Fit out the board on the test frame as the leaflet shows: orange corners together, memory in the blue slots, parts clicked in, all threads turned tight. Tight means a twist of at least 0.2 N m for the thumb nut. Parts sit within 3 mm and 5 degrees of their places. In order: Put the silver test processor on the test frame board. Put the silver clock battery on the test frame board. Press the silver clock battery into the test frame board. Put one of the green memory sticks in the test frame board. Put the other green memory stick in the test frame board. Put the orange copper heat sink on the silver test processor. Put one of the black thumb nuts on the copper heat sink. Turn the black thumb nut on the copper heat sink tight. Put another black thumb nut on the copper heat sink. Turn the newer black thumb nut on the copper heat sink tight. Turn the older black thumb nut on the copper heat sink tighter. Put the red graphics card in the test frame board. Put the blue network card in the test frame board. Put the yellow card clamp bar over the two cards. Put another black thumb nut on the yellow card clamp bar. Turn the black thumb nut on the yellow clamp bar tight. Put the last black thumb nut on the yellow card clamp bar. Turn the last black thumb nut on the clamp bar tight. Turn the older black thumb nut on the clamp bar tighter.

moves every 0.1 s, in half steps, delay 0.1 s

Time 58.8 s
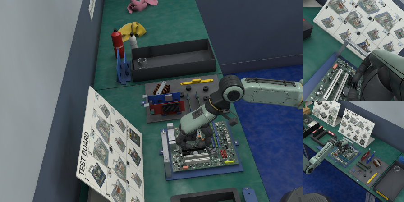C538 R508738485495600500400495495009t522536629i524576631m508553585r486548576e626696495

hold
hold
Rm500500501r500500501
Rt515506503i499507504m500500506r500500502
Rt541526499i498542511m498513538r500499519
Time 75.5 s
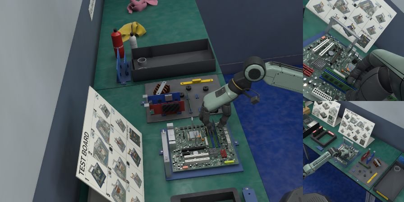C538 R530737510494600502400494500014t519539648i530573650m508573649r486548577e646698496

R487436534
R476438557500498497500
R470456579498496496500
R465476593498498496500
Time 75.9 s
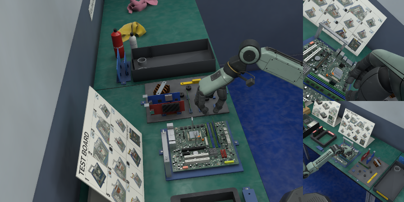C538 R526724519494600502400494499014t519539648i530573650m508573649r486548579e638698498

R465486599498498496500
R465492599
R463494600500498497500
R463494600501498496500
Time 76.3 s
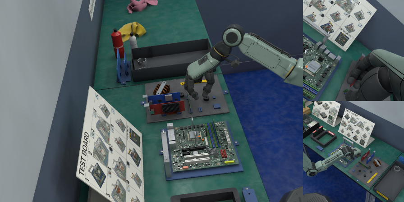C538 R519721541497600500400497497014t519539648i530573650m508573649r486548579e623695507

R463496600
R466506594501498499500
R470524582500498497500
R476538563
